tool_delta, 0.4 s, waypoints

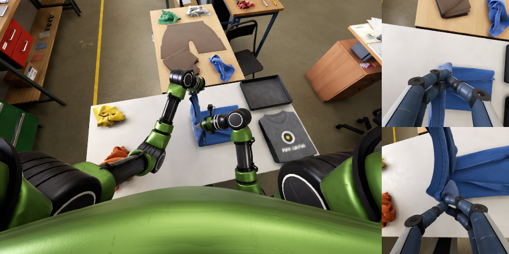R 63 673 297, -19 93 30, 97 15 17, 0, tips 0 -4 145, 12 8 146, -12 6 146. L 21 676 513, -4 94 34, 97 -4 22, 0, tips 0 6 143, 12 -1 145, -12 4 144. Base. Head -1 66. Camera 980, 0 92 40, 100 0 0

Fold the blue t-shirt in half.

R504547493501500501500t500529480i500477488m500476487 L498547501499501499500t500477486i500520488m500517489 B500500500
